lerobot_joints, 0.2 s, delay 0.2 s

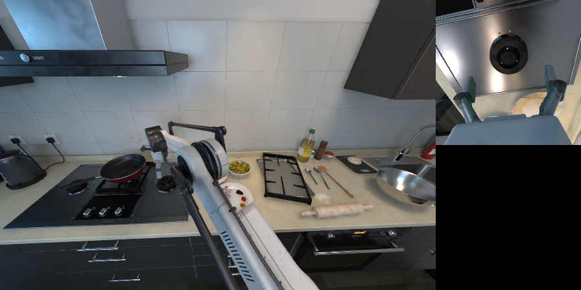R joints -34 64 106 0 90 124, 775 505 137, 0 0 -100, 100 0 0, 126. Torso joints 428. Base. Camera 70 196 726, 86 -3 -51, -4 -100 0
{"j1.pos": -34.2, "j2.pos": 63.9, "j3.pos": 105.8, "j4.pos": 0.0, "j5.pos": 89.8, "j6.pos": 124.1, "grip.pos": 100, "t1.pos": 428.3, "forward.pos": 0.0, "left.pos": 0.0, "turn_left.pos": 0.0}

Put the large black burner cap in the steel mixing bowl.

{"j1.pos": -34.1, "j2.pos": 66.0, "j3.pos": 108.7, "j4.pos": 0.0, "j5.pos": 89.8, "j6.pos": 124.1, "grip.pos": 100, "t1.pos": 428.3, "forward.pos": 0.0, "left.pos": 0.3, "turn_left.pos": 0.0}
